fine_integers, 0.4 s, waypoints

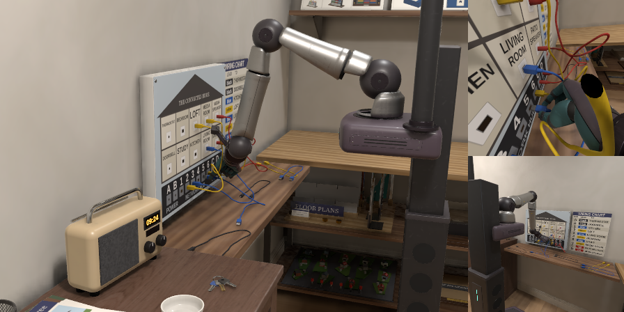R 609 -92 113, 67 -8 -74, -10 -99 1, 3, tips 14 34 125, 16 59 126, 7 45 63, -10 43 55, -22 42 50. Base. Camera -43 1598 624, 31 -92 -24, -95 -33 1
60864,-9244,11311,28865,-1445,11112,304,1444,3391,12477,1562,5879,12597,666,4510,6258,-990,4346,5548,-2232,4187,5039,0,0,0

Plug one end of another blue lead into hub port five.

61742,-9276,11396,28894,-1509,11078,96,1610,4501,12153,1762,4779,12297,663,4517,6259,-1018,4229,5640,-2202,4189,5029,0,17,3
